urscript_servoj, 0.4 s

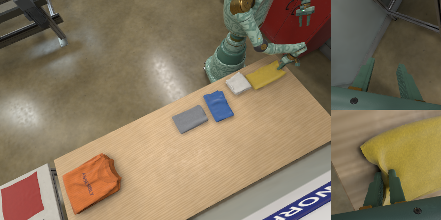R joints 47 1 -60 58 71 -122 109, 461 -80 818, -7 -27 -96, -33 -90 28, 12. L joints 10 81 -48 125 28 -26 -15, 381 303 925, 61 -36 -71, -77 -2 -64, 40. Torso joints 409. Base. Camera 485 -1249 2189, -31 20 -93, 71 69 -9
servoj([0.8249, 0.0117, -1.0527, 1.0103, 1.2447, -2.1267, 1.8989]) # right
rq_move(227) # right
servoj([0.1696, 1.4093, -0.8456, 2.1794, 0.4870, -0.4612, -0.2627]) # left
rq_move(162) # left
set_torso([0.409])
set_base([0.000, 0.000, 0.0000])

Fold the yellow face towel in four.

servoj([0.8288, 0.0037, -1.0570, 0.9940, 1.2419, -2.1345, 1.9011]) # right
rq_move(234) # right
servoj([0.1702, 1.4092, -0.8459, 2.1792, 0.4879, -0.4612, -0.2635]) # left
set_base([0.000, 0.000, 0.0006])
